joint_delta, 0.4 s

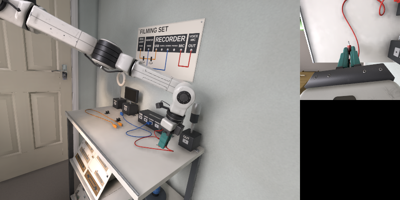R joints 25 69 85 30 -69 -86 25, 774 -407 76, -3 22 -97, 99 15 0, 10. Torso joints 526. Base. Camera 354 -712 383, 69 68 -25, 72 -69 12

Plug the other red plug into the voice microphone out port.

R518507511480527514669490 B500500500
